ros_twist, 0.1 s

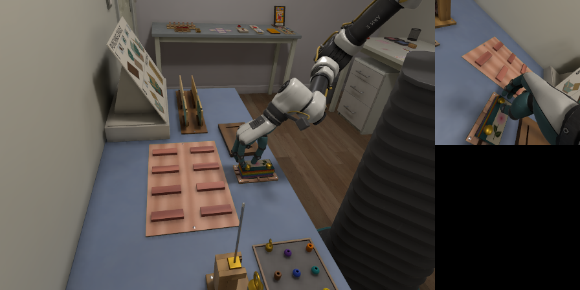R 310 -432 827, -1 -1 -100, 75 -67 0, 17, tips 15 31 124, 24 62 126, 6 63 126, -10 40 66, -22 39 59. Base. Camera 892 -176 1310, -70 -44 -57, -56 82 5

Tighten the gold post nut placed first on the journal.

twist: {linear: {x: 0.001, y: -0.007, z: 0.002}, angular: {x: 0.00, y: -0.01, z: 2.04}}
gripper: {position: 0.017}
thumb: {thumb_x: 0.000, thumb_y: 0.000, thumb_z: 0.000}
index: {index_x: 0.000, index_y: 0.000, index_z: 0.000}
middle: {middle_x: 0.000, middle_y: 0.000, middle_z: 0.000}
ring: {ring_x: 0.000, ring_y: 0.000, ring_z: 0.000}
little: {little_x: 0.000, little_y: 0.000, little_z: 0.000}
cmd_vel: {linear: {x: 0.000, y: 0.000}, angular: {z: 0.00}}
